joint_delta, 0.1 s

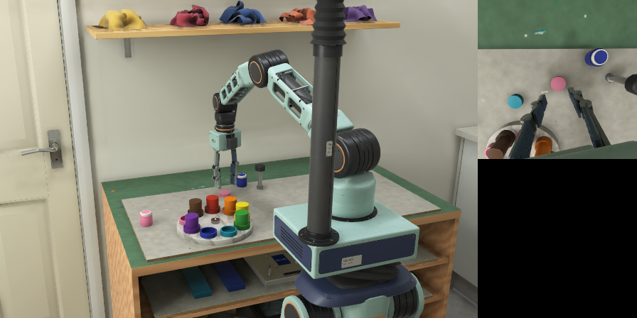R joints -15 59 -11 64 11 58 -12, 660 98 935, 0 0 -100, 26 -97 0, 54. Torso joints 439. Base. Camera -1021 667 1607, 89 -33 -32, -35 -94 0

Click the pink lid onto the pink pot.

R511543502440501516500500 B500500500
